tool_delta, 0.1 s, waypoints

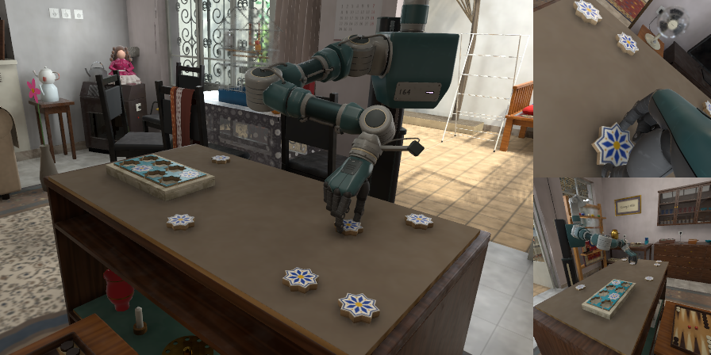R 184 378 788, 0 100 0, -70 0 -71, 31, tips 15 12 124, 15 73 125, 7 43 72, -10 40 65, -21 39 58. Base. Camera 1229, 1 33 94, 100 -3 0

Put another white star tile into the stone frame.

R500500485500500500484t500514499i501487498m500500496r500500496l501501496 B500500500
